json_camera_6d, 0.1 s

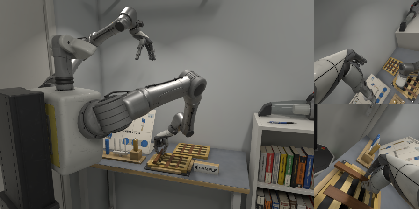R 20 282 1308, -3 98 21, -94 -10 33, 3, tips 16 37 134, 18 64 135, 7 48 68, -11 46 60. L -62 -260 1237, 0 98 20, -65 15 -74, 104, tips 9 10 133, 25 -112 135, 6 -113 135, -11 -113 131. Base. Camera 602, -1 -98 -20
{"right": {"position": [0.020, 0.282, 1.308], "rotation": [-0.339, 0.191, -0.921, -0.940, -0.102, 0.325], "gripper": 0.003, "thumb": [0.016, 0.037, 0.134], "index": [0.018, 0.064, 0.135], "middle": [0.007, 0.048, 0.068], "ring": [-0.011, 0.046, 0.060]}, "left": {"position": [-0.062, -0.260, 1.237], "rotation": [0.758, 0.126, -0.640, -0.652, 0.152, -0.742], "gripper": 0.104, "thumb": [0.009, 0.010, 0.133], "index": [0.025, -0.112, 0.135], "middle": [0.006, -0.113, 0.135], "ring": [-0.011, -0.113, 0.131]}, "base": [0.000, 0.000, 0.000]}

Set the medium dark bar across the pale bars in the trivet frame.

{"right": {"position": [0.032, 0.292, 1.329], "rotation": [-0.326, 0.192, -0.926, -0.945, -0.093, 0.313], "gripper": 0.000, "thumb": [0.018, 0.057, 0.127], "index": [0.020, 0.045, 0.128], "middle": [0.007, 0.048, 0.068], "ring": [-0.011, 0.046, 0.060]}, "left": {"position": [-0.062, -0.260, 1.237], "rotation": [0.758, 0.126, -0.640, -0.652, 0.151, -0.743], "gripper": 0.104, "thumb": [0.009, 0.010, 0.133], "index": [0.025, -0.112, 0.135], "middle": [0.006, -0.113, 0.135], "ring": [-0.011, -0.113, 0.131]}, "base": [0.000, 0.000, 0.000]}
